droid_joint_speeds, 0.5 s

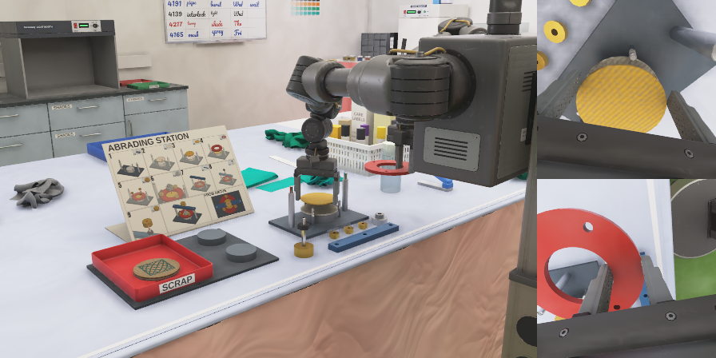R joints 103 32 -112 130 -71 -2 99, 407 -212 173, 0 0 -100, -100 6 0, 35. L joints 89 -12 -118 55 -66 15 96, 577 -17 86, 0 0 -100, 90 44 0, 104. Torso joints 786. Base. Camera -500 1137 596, 72 -64 -28, -67 -74 -2

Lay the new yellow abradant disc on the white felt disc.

[0.00, 0.00, 0.00, 0.00, 0.00, 0.00, 0.00, 0.79, -0.09, -0.03, -0.05, -0.11, 0.05, -0.02, -0.05, 0.16, 0.000, 0.000, 0.000, 0.000]
